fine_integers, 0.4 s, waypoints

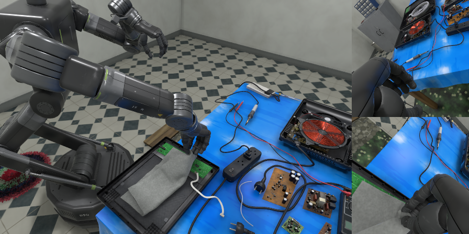R 524 -405 113, -10 -11 -99, 70 70 -15, 0, tips 14 36 125, 21 52 126, 3 52 126, -13 47 122, -28 49 110. L 435 -23 280, 16 -7 -99, -93 33 -17, 28, tips 15 -25 124, 21 -68 125, 4 -68 125, -12 -69 122, -28 -71 109. Camera 428 -914 667, 8 77 -63, 99 -10 0
52423,-40454,11308,-11785,-28473,2191,48,1362,3641,12501,2071,5215,12604,322,5162,12621,-1270,4705,12198,-2807,4902,10964,43513,-2252,28037,-17505,24871,-2216,2838,1510,-2490,12418,2133,-6806,12533,393,-6849,12492,-1246,-6888,12187,-2789,-7050,10902

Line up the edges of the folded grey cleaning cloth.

48760,-35359,8036,-12509,-28200,2239,0,1641,5720,11727,2047,4240,12210,464,4511,12306,-1266,4764,12174,-2756,4938,10961,43510,-2254,28027,-17509,24871,-2208,2833,1534,-2455,12416,2136,-6802,12534,395,-6941,12487,-1236,-6843,12179,-2817,-7043,10982
